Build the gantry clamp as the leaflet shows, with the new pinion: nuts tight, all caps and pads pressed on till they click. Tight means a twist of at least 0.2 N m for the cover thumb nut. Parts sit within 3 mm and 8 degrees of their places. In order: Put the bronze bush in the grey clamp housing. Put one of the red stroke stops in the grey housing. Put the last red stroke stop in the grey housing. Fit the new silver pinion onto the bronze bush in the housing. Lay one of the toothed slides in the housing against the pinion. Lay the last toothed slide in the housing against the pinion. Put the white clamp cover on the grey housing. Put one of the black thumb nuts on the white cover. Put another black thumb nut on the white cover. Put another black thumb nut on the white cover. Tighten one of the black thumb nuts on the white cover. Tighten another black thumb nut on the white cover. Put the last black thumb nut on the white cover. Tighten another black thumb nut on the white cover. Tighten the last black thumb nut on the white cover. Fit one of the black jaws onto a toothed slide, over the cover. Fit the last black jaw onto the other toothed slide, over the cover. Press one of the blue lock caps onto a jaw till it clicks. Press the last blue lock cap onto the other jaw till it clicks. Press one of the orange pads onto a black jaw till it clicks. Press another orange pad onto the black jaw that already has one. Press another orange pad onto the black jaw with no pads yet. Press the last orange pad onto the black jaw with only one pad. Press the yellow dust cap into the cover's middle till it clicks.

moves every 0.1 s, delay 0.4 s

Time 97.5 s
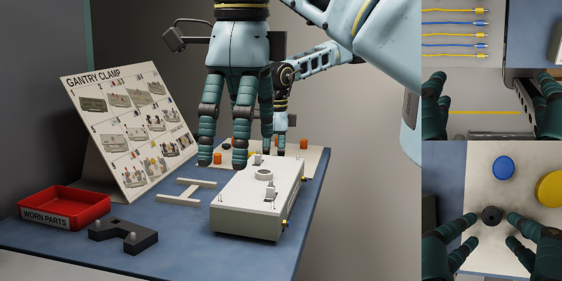C515 R542585519500600500517500598037t518474631i519527631m481527631r481473631e606514557 L508531371500600500534500594112t519566631i519434631m481434631r481566631e550510317

Rt500511496i500483494m500484494r500516494
Rt500513495i500479492m500481492r500519492
R501498500m500486494r500514494
R501492500t500514496i500479492m500492497r500508497
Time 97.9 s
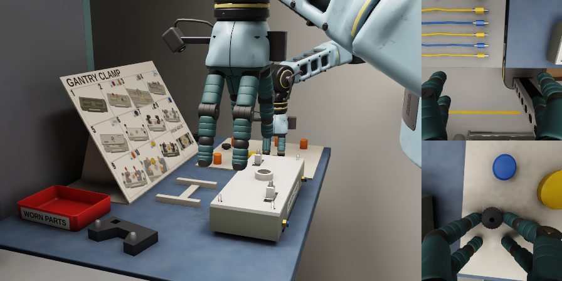C515 R542587519500600500518500598025t518480631i519521631m481520631r481480631e606514557 L508531371500600500534500594112t519566631i519434631m481434631r481566631e550511317

R501482500t500513496
R501467499500499500500
R499455496500497500500
R494449485500489500500
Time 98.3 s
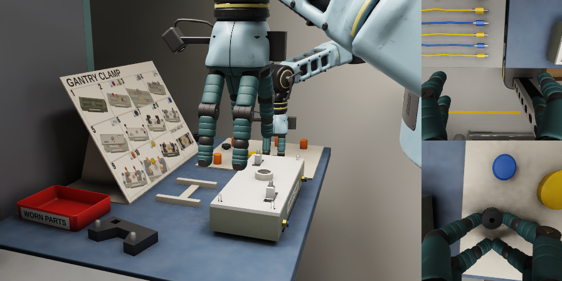C515 R542587519500600500517500598021t518482630i519519630m481506626r481494626e606514557 L508531371500600500534500594112t519566631i519434631m481434631r481566631e550511317

R488451472500480500500
R481463456500469499500e459481486
R475476444500460499500e447483479
R471486436500455500500e440487471
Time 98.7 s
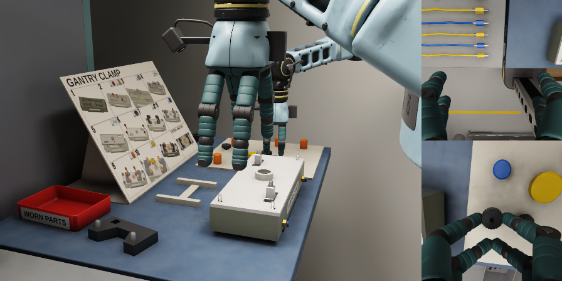C515 R542577519500600500516500599021t518482630i519519630m481506626r481494626e607511557 L508531371500600500534500594112t519566631i519434631m481434631r481566631e550511317

R470490432499453500500e440491465
R471492431499452500500
R471493431499451500500
R471494432499451501500
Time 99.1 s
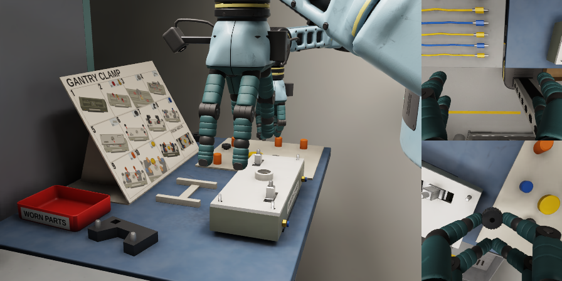C515 R536564506500600500484500599021t518482630i519519630m481506626r481494626e595505553 L508531371500600500534500594112t519566631i519434631m481434631r481566631e550510317

R471493432499451501500
R471493432498451501500
R470493432498451501500
R470494432498452501500
